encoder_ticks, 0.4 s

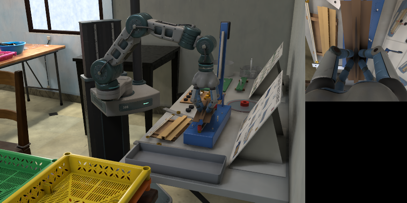R joints 38 -79 33 79 0 69 39, 531 194 131, 0 0 -100, 100 3 0, 25, tips 0 -22 156, 22 0 156, 0 22 156, -22 0 156. Torso joints 531. Base. Camera 1571 -578 613, -84 43 -33, 46 89 -2
2485,1146,2421,2942,2044,2828,2497,25,0,-22,156,22,0,156,0,22,156,-22,0,156,531,0,0,2048

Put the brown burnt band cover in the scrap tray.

2525,1254,2450,2894,2039,2848,1987,10,0,-10,150,3,0,146,0,3,146,-2,0,146,531,0,0,2048
